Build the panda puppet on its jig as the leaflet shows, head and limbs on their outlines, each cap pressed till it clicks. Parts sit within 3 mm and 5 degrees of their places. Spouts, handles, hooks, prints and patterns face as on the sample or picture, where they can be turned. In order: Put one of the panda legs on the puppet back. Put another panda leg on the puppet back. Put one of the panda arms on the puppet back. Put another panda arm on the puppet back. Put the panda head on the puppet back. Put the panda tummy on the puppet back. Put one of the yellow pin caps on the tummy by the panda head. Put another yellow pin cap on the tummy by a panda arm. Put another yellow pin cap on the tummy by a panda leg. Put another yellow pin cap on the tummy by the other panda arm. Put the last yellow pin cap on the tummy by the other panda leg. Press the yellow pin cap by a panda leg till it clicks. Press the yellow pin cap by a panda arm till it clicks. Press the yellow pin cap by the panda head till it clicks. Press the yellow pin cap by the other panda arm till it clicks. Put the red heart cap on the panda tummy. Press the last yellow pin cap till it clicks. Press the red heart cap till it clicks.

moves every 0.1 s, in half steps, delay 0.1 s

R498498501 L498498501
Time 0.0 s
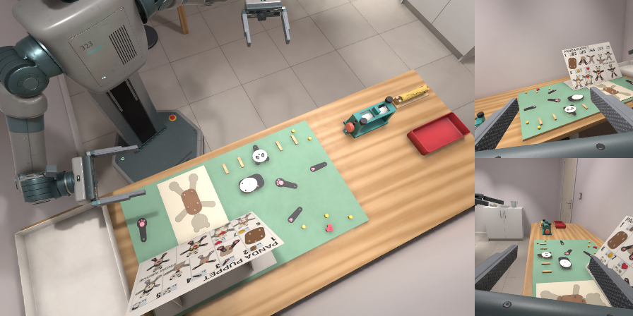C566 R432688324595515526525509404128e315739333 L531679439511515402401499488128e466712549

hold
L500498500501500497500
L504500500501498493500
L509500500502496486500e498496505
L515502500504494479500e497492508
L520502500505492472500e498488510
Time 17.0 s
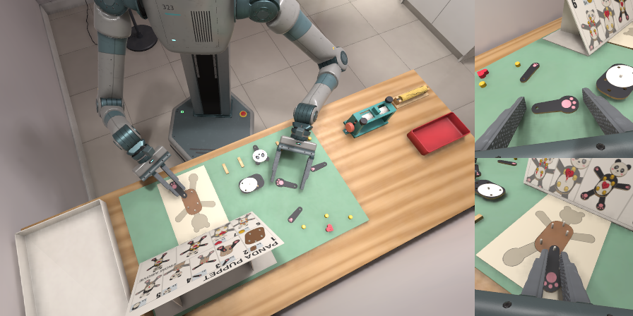C566 R451742322557565450434500424021e370741416 L549743328478553418403500526101e604721457

hold
R498500501500500500510 L498498501500500500460
L498498501500500500460
L498498501500500500460
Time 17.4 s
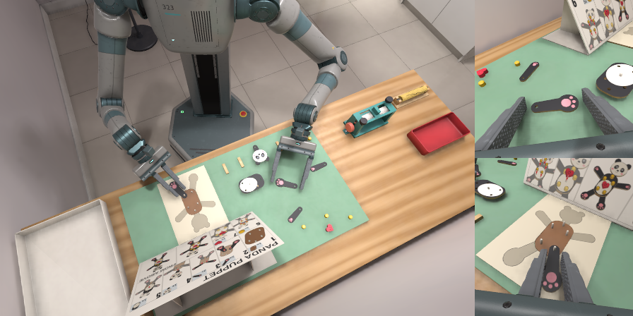C566 R451742322557565450434500424031e370741416 L549743328478553418403500526084e604721457

R499498503 L499498503500500500490
L499498503500500500490
L499498503500500500490
hold
hold
L498498501
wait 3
R498478501 L498478501
R496458502500498500500 L498458501498500501500
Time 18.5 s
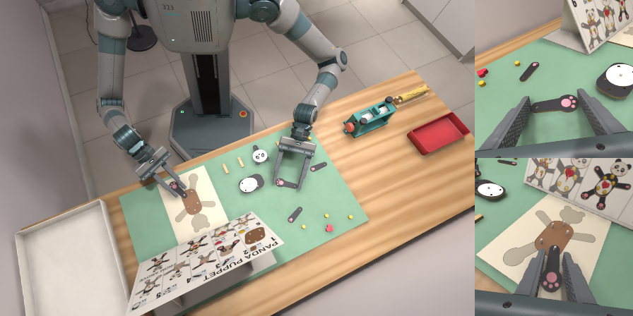C566 R451742322557565450434500424031e370741415 L549743328478553418403500526084e604721457

R485442505499494498500 L499446498494506501500e528468490
R471442508500488500500 L500452496488514503500
R453446512499480498500 L497462493481526506500
R445452513499476498500 L487468495478534510500
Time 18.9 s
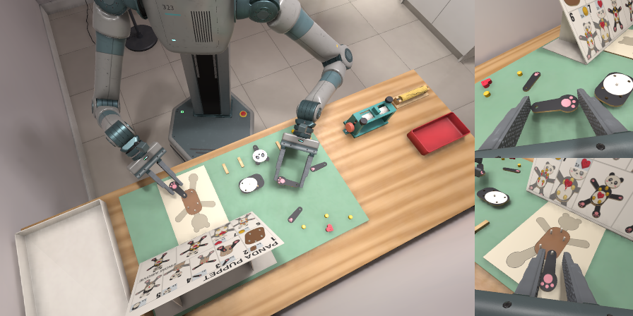C566 R447732323560565454439500421031e365736411 L549735327472549417405500532084e609714457

R447464513499476498500 L473468499476538510500
R456474510500482500500 L457468506476540510500
R475486507 L434470514479542511500
L417472521482542510500
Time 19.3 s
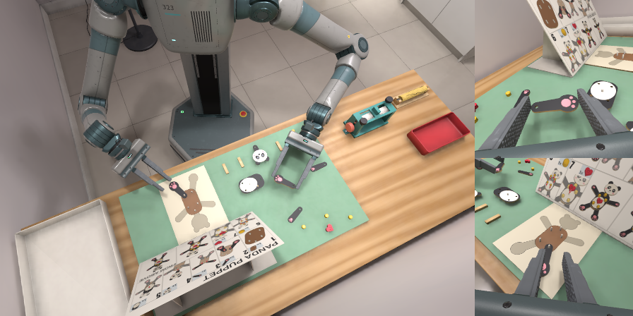C566 R440727324565565460448500414031e356731410 L543730328450535421416500553084e619698454

R497498503500498500500 L419478525489536509500
L427484523493528505500
L436488524497522503500e513450446
L435488522498520501500e507462447
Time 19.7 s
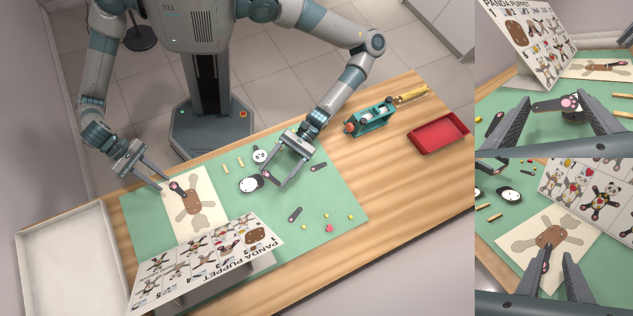C566 R440727324566565461449500414031e356731409 L530727331435529430426500568084e624686444

L432490523500520500500e503464442
L417492525500524500500e496472436
L401492528502528499500e487498436
L380494531503532497500e475528432
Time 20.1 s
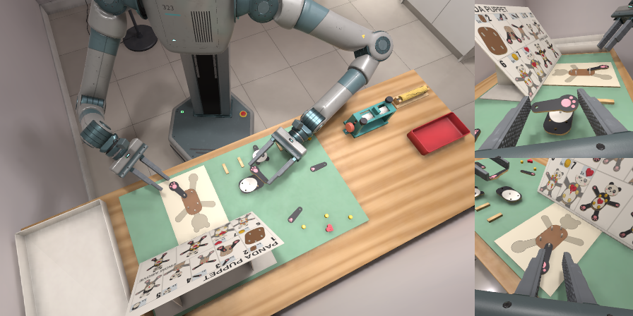C566 R440727324566565461449500414031e356731409 L519726334427529438435500576084e624681435

L360496533504538494500
L350500531505540491500
L351506524506540489500
L354512516507540486500
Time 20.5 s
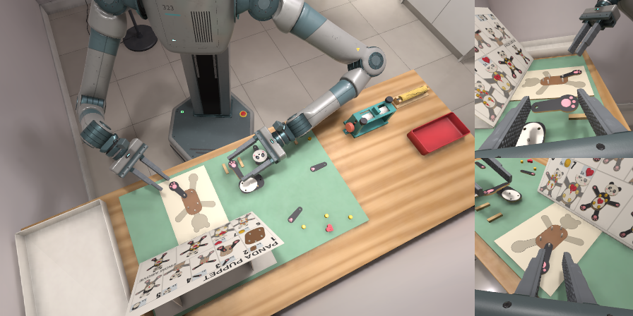C566 R440727324566565461449500414031e356731409 L495727339417533456453500588084e616692422

L360518505506542484500
L370524492505542482500
L383528482505544481500
L399530470504542479500
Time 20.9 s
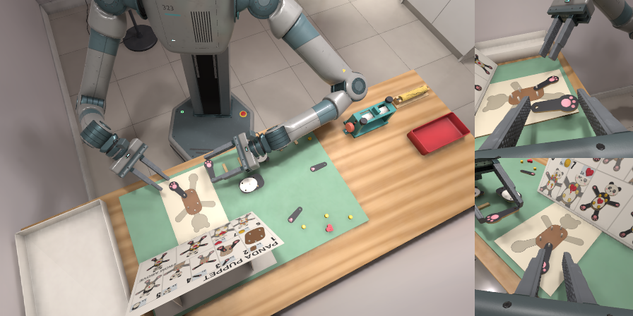C566 R439727324566565461449500414031e356731409 L472731338412543479477500597084e600702402

L419530464502540479500
L440526463502532484500
R499498503 L460520469501524488500
L478512479501516493500
